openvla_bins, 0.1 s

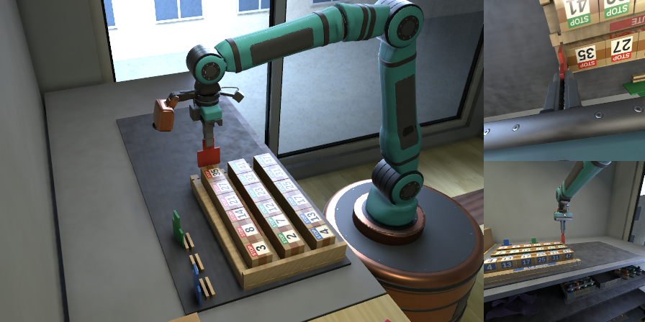R -92 -56 1303, -1 83 56, 36 53 -77, 4. Camera 852, 0 -83 -56

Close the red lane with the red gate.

128 132 131 128 128 128 0
